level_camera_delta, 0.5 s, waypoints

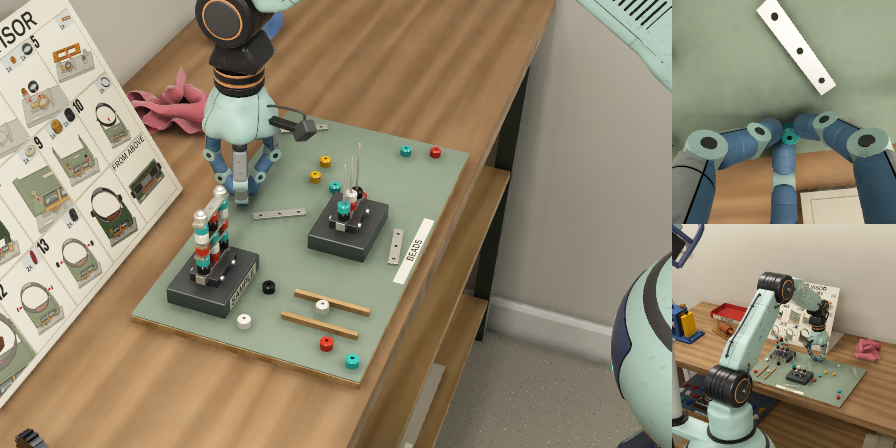R -89 787 1063, 1 100 -1, -85 0 -53, 10, tips 0 -10 147, 14 8 147, -10 6 147. Base. Camera 815, 2 62 78, 100 -4 0

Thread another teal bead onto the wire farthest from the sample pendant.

R504484501500498500490t500508496i487492493m511494494 B500500500
